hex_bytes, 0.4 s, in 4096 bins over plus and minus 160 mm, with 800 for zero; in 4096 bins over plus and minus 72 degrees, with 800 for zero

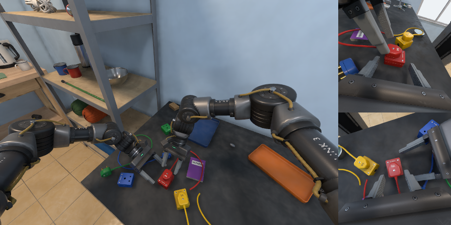R 4 558 298, -27 87 -42, -83 1 55, 53. L -49 595 293, 75 46 -48, -54 -1 -84, 80. Base. Camera 1430, 0 64 77, 100 0 0

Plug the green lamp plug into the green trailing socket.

6886BE57968772DAC85DB83390C4BB8586D6500820800800800
